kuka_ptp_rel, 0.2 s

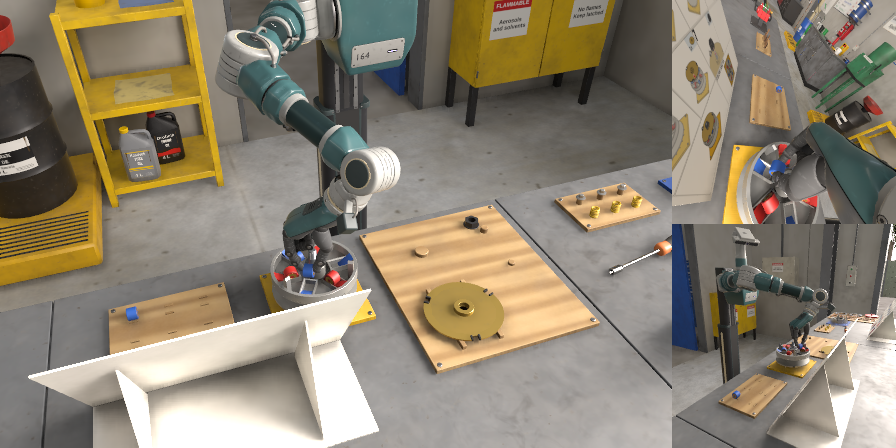R joints 98 35 -115 62 -95 107 -34, 600 -334 986, -1 0 -100, -53 -85 0, 4, tips 15 33 124, 16 59 125, 6 45 62, -10 42 56, -22 42 51. Torso joints 724. Base. Camera 1333 -544 1670, -74 27 -62, 36 93 -3

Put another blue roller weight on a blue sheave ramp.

PTP_REL {A1 -0.74, A2 0.12, A3 -0.11, A4 -0.01, A5 -0.22, A6 -0.74, A7 0.21}
GRIP(0.0)
